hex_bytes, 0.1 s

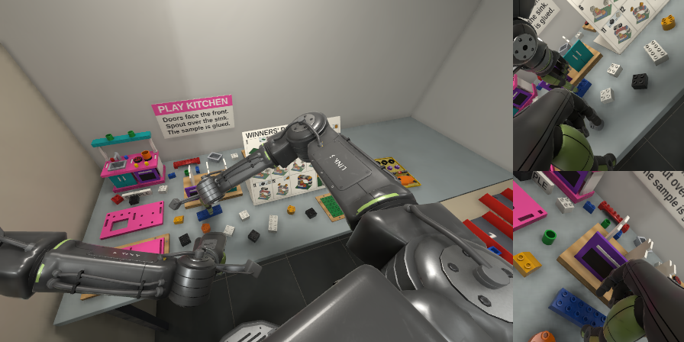R -182 599 423, 1 100 0, -44 0 90, 27, tips 15 18 125, 15 76 125, 6 43 74, -10 40 66, -22 39 60. L -98 545 206, -1 100 0, 5 0 -100, 27, tips 15 -18 125, 15 -76 125, 6 -44 74, -10 -40 66, -22 -39 60. Base. Camera 1436, 0 70 71, 100 0 0

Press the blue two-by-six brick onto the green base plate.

8007FD81C800800800BC98038197F98037F3801800800800800800800800800800800800800800800800B81800800800800800800800800800800800800800800800800800800
